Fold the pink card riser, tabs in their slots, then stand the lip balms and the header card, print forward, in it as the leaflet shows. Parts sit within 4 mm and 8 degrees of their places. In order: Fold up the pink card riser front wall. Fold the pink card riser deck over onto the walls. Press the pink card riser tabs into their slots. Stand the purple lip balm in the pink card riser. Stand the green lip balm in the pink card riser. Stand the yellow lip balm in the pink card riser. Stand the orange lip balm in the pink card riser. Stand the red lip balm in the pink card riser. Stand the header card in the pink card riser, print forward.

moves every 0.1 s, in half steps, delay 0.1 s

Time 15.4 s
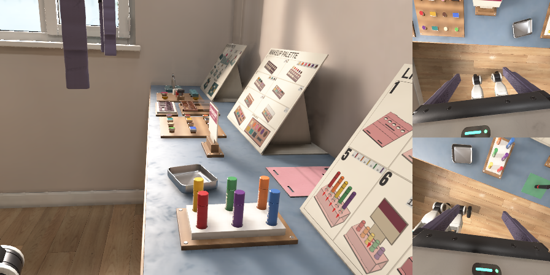C516 R456518369500600500534500406128e408446312 L440514463500600500534500406128e391457518

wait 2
R500500496502504500500
R502500492502510500500
R503502486504516500500
R503504482506520500500e485514481
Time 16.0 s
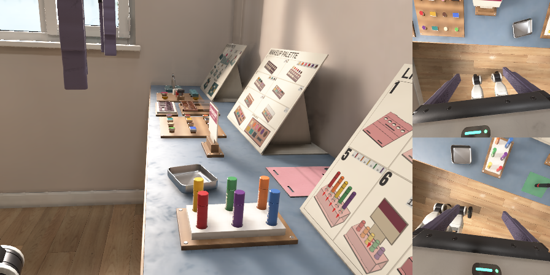C516 R456518368500600501531501405128e408447311 L440514463500600500534500406128e391457518

R503504480508526500500e481518477
R503508478510532500500e479524473
R503512476512536501500e477532469
R501514478514538503500e479538469
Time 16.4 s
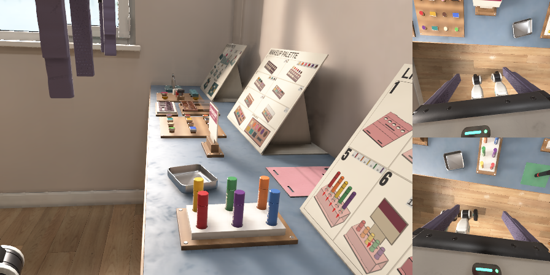C516 R457519364501600507512507401128e404451306 L440514463500600500534500406128e391457518

R501518484516540505500e478546467
R500524490518542507500e483552471
R500528496521542511500
R498530506521542513500e493564476
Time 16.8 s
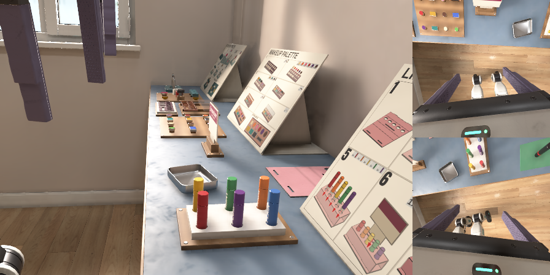C516 R457523360501598520481520404128e399461299 L440514463500600500534500406128e391457518

R499532516521540515500e497568480
R499534526519538517500e507572488
R500536534517534519500e518576495
R498534544515528521500
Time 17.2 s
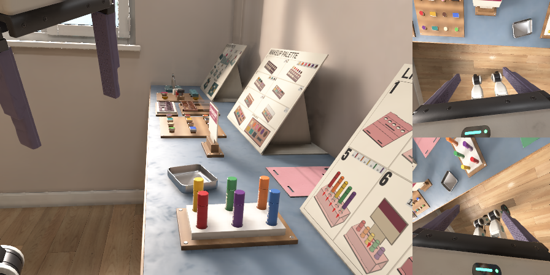C516 R457529363499594534454530416128e399476294 L440514463500600500534500406128e391457519

R500530550511522522500e539574514 Le500502500
R501528556507518522500e549566524
R501522562501514518500e554558532
R501520564497510518500e560544539
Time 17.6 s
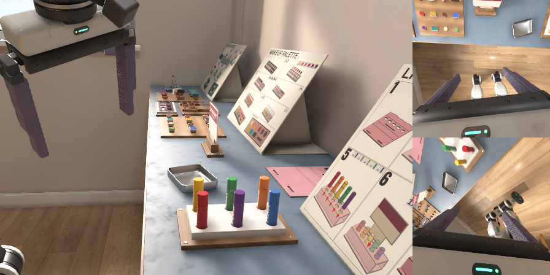C516 R457536373492590544434528431128e407492297 L440514463500600500534500406128e391457519

R501512566493508516500e562534545
R501506566489506513500e564520551
R501504564486504507500e563508555
R501498562484504503500e559498555
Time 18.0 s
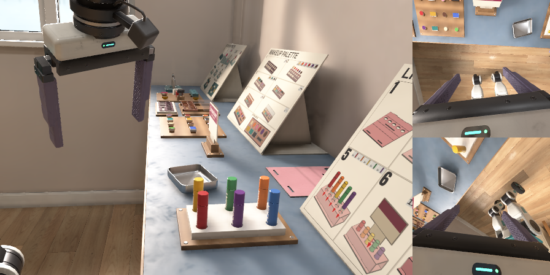C516 R457540387484590541425516435128e421500308 L440514463500600500534500406128e391457518

R503494556480504501500e559488561
R504490548478504497500e553480560
R506488542480504495500e545470554
R508488536480504491500e538468552
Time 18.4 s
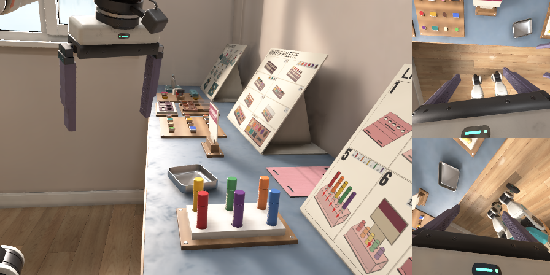C516 R458539400482594529423505436128e434498321 L440514463500600500534500406128e391457518

R509486528479504489500e532468549
R509484524479506489500e528464547
R509484518481506489500e522464539
R511484514485504489500e516470535
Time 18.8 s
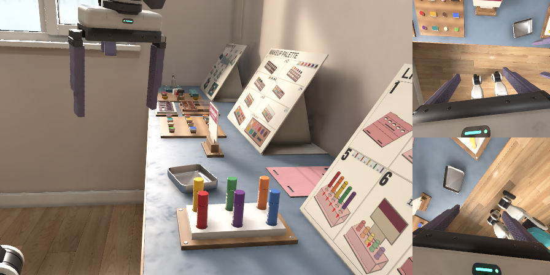C516 R459536407489599513421500439128e441490332 L440514463500600500534500406128e391457518

R508486510487504489500e511474527
R506490508490504490500e507476518
R506492506494504494500
hold
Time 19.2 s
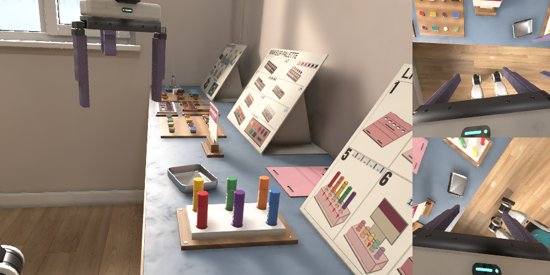C516 R462533410499600501419500442128e444484338 L440514463500600500534500406128e391457518

R500498500498500498500
hold
R500500500
hold
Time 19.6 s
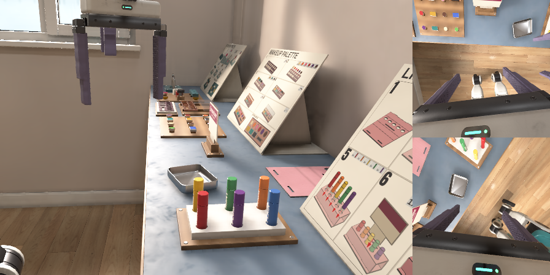C516 R462532410500600500418500443128e444483340 L440514463500600500534500406128e391457518

hold
B505500497
B515500490
B526500482
B537499475
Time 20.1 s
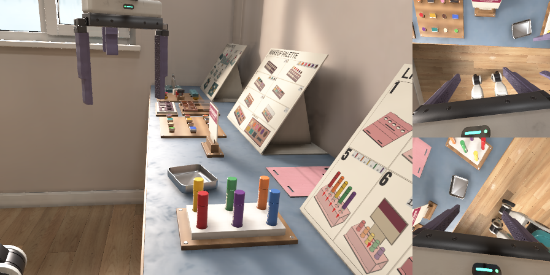C516 R463532410500600500418500443128e446483339 L441514463500600500534500406128e394457519

B546498469
B554498463
R502502498 L502502498 B559498459
B563498457
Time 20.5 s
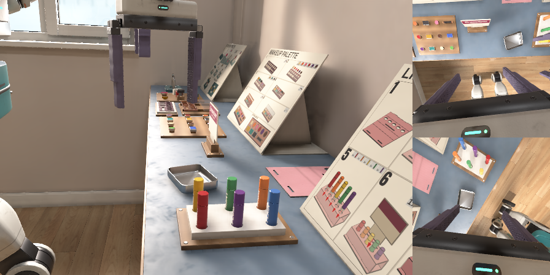C516 R478532405500600500413500450128e456483335 L461514459500600500526500403128e422457519

B566497455
R500500500 B566497455
L502500500 B563497456
B559498459
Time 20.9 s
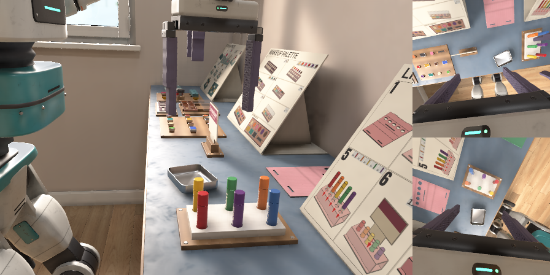C516 R505532392500600500407500464128e471483328 L497514449500600500511500401128e462457515

B553498463
B546499469
B537499475
R498498501 B527500482
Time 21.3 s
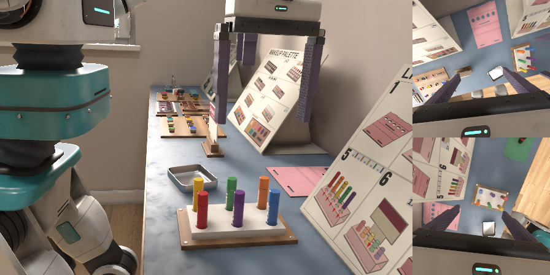C516 R524532381500600500403500475128e483483321 L522514438500600500500500400128e495457507

R499498503 B516500489
L496498502
hold
L498498501
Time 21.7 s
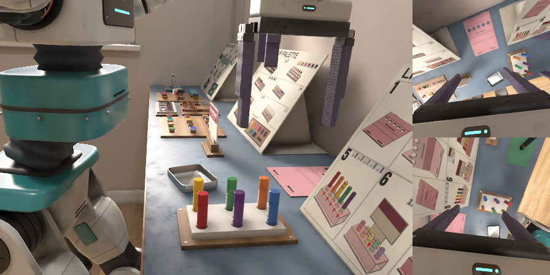C516 R530532377500600500402500478128e487483318 L530514433500600500496500400128e506458504

hold
hold
hold
hold
